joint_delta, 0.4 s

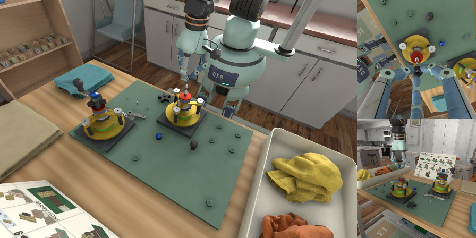R joints 8 9 123 2 39 45, 370 -52 225, 1 0 -100, 58 -81 1, 16, tips 0 -13 146, 16 9 146, -14 8 145. Torso joints 281. Base. Camera 821 136 553, -60 -27 -75, -49 87 8

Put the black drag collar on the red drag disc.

R499510504500489500485t500508496i488493494m511494494 B500500500
